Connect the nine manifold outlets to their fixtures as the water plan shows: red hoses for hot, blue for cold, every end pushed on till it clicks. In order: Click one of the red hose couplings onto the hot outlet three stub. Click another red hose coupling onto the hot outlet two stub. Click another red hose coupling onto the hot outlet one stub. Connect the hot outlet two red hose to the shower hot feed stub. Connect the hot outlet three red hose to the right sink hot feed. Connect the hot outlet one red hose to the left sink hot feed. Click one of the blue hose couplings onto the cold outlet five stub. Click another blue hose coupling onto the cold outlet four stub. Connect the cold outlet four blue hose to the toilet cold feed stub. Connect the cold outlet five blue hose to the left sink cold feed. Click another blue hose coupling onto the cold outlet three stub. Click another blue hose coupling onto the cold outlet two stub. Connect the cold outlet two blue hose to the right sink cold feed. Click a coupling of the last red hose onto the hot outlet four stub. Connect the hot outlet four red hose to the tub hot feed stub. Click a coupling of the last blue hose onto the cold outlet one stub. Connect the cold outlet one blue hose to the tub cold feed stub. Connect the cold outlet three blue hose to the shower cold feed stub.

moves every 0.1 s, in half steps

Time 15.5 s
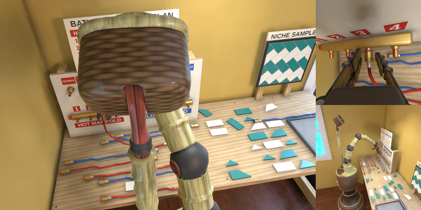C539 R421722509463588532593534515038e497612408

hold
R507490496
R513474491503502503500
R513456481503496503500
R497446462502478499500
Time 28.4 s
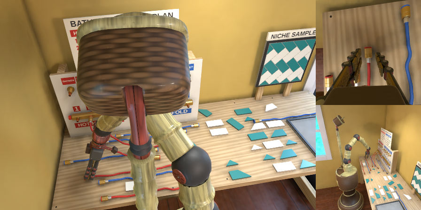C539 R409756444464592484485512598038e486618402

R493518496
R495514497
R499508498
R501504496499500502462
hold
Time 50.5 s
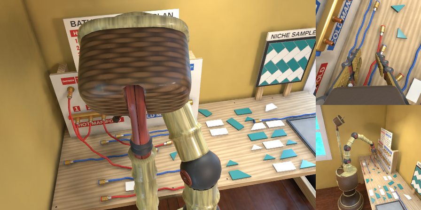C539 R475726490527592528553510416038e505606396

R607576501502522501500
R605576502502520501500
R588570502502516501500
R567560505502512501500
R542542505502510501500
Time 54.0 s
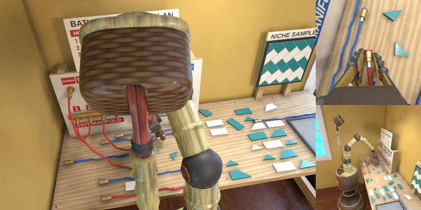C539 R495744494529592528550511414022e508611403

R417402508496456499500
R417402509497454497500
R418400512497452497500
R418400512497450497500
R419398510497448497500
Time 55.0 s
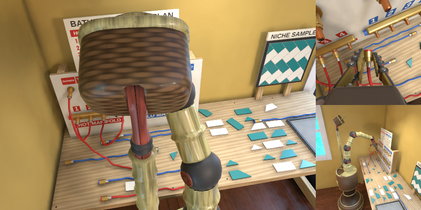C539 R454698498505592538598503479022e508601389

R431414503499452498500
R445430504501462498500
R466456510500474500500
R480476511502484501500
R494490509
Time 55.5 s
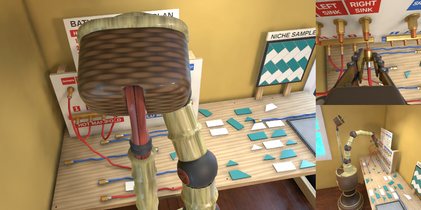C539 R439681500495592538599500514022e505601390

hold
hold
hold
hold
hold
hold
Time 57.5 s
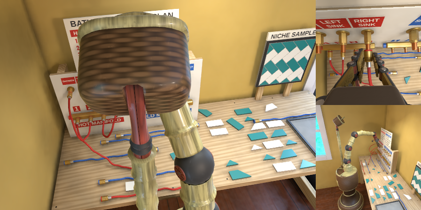C539 R438680507494592538599500516022e503603395

hold
R502496501
R503498505
R501498511
R501498513
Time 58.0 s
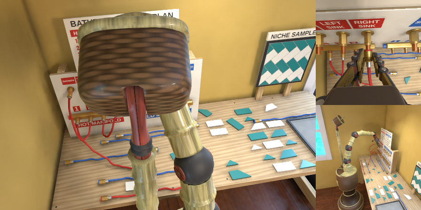C539 R438680508494592538599500516022e502604396

R500498515
R500498515
R500498515
R499498518
R499498520
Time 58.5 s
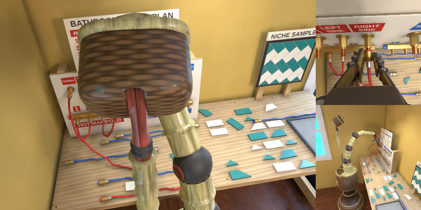C539 R437680510494593537599500516022e501605399

R498498524
R498498522
R502498499502500501500
hold
hold
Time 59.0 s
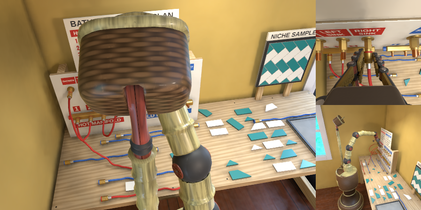C539 R437680512494592538599499516022e501605399

R505498495499500502500
hold
hold
R503498495500500500516
hold
hold
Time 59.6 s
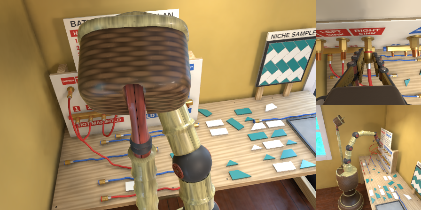C539 R437680512494592538599500516023e501605399

hold
hold
hold
R504494499
R506476491
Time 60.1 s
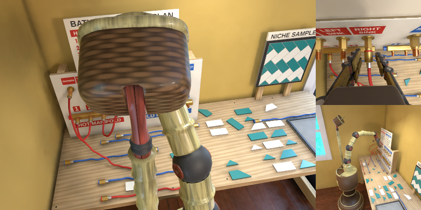C539 R437680511494592538599500516038e501605399

R511458480501502502500
R533448461501516502500
R558458445499534502500
R576484429499550504500
R584518416499558504500
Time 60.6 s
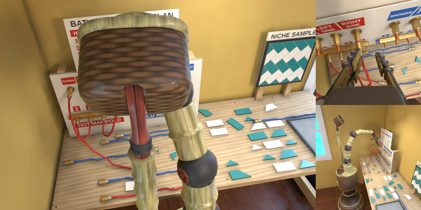C539 R445671503498592539600501501038e508600388

R577550410499562504500
R564568411499564504500
R549584416497566503500
R536594418499568504500
R524600422499568504500
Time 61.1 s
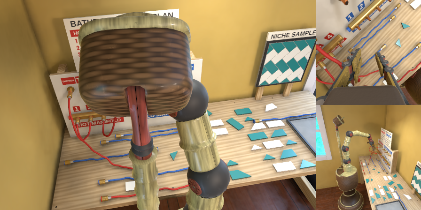C539 R461690479517592535582506443038e514598377

R516604423499566504500
R510606428501566504500
R505610433501566504500
R500612438501566504500
R497614441501566502500
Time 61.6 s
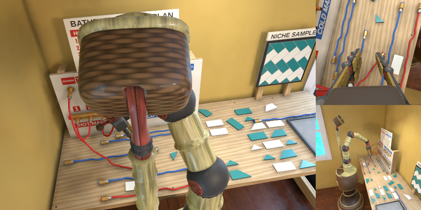C539 R463718462531593522537509408038e506602382

R498616446503566503500
R500616452503564503500
R503602466503556503500
R506582477503544503500
R509554488501530502500
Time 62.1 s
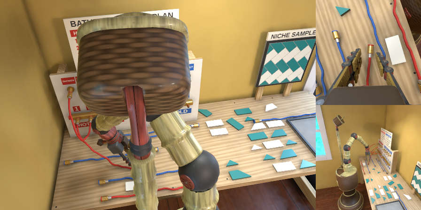C539 R462745452538592506487512402038e493612393

R510530494501518502500
R507510498
hold
R502498499
hold
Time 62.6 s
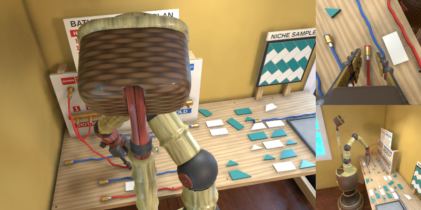C539 R463750451538593504479513403038e492613395

hold
R506508502498500499500
R510518503499502498500
R514524504499502496500
R514522504
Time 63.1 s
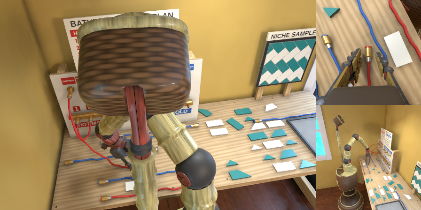C539 R464754452540592503478512403038e490615397

R514522502
R513522499500500500500
R511518499
R509514498
R508508500500500500500
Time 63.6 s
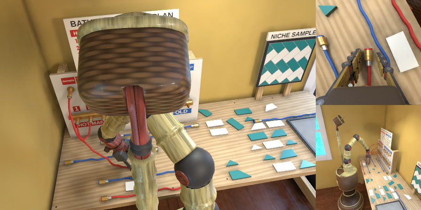C539 R467759452540592503478512403038e488618400

R507504498500500500462
hold
hold
hold
hold
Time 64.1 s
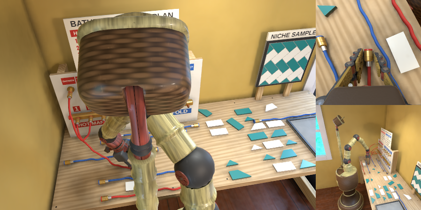C539 R467760452540592502478512403028e488618400

hold
R503500497
hold
hold
hold
R495480497498496499500
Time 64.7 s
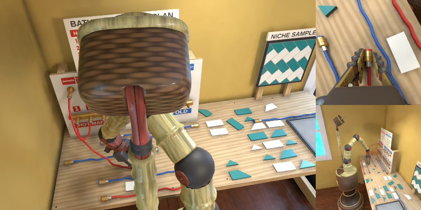C539 R467760452540592503478512403022e488618400

R485458496498490499500
R475426493498478499500
R468406490498466501500
R462386486498452501500
R458378485496444499500
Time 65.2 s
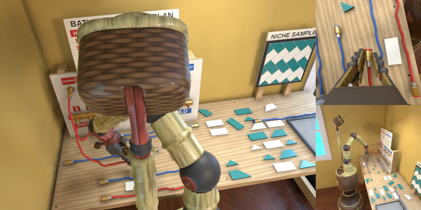C539 R459738450537592513507511401022e494610389

R454376488496438499500
R451380491494436498500
R448382501495434497500
R444382510495434497500
R440386526497436497500
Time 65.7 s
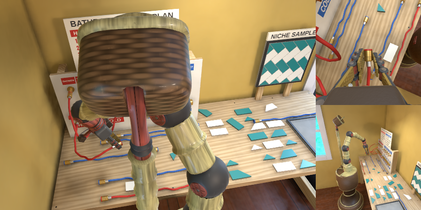C539 R445709450527592528560506420022e504601376

R438392540496436499500
R439404561497436497500
R441414576497436497500
R447428592499436498500
R454440604501436498500
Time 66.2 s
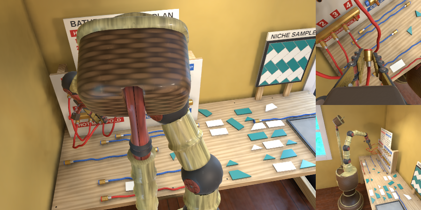C539 R431689465513593535591502459022e503600379

R462452614502434499500
R470464616502436499500
R479476604502444499500
R486486585502458499500
R493492558504472499500
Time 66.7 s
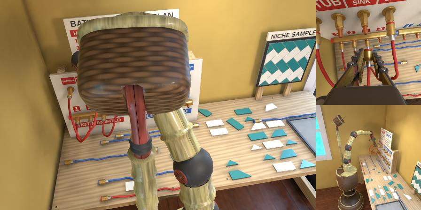C539 R423681494496593537599500511022e498604391

R497496534502484501500
R500496515502492501500
hold
hold
hold
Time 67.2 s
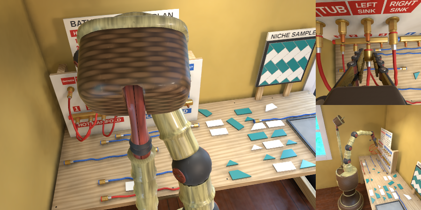C539 R422681497494592538599500516022e497605394

hold
R504494509
R501492519502498501500
R500492523
R501494521
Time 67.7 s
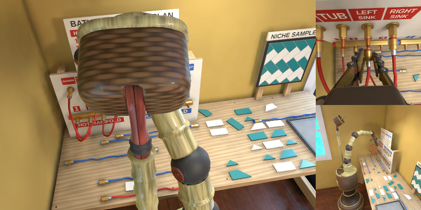C539 R422680501494592538599500517022e496606395

R502496517
R500496515
R501494511
R502496509
hold
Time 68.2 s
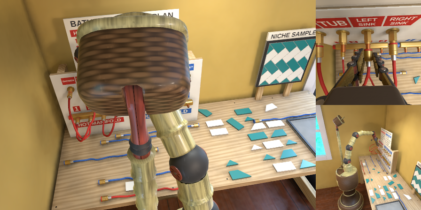C539 R421680504494592538599500517022e495607398

hold
hold
R503496503
R502496507
R501496513
R500498515
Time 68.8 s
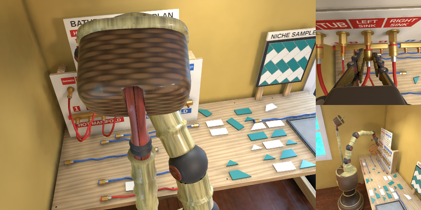C539 R421680505494592538599500517022e494608399

R500498516
R500498515
R500498516
R499498518
R500498523
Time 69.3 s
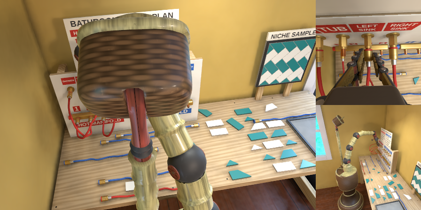C539 R421680507494593537599499517022e492609402

R500498525
R502496501500500500500
R503496497502500501500
hold
hold
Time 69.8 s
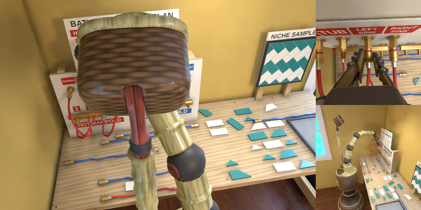C539 R421680508494593537599500516022e492609402

hold
hold
R505496495502500501516
hold
hold
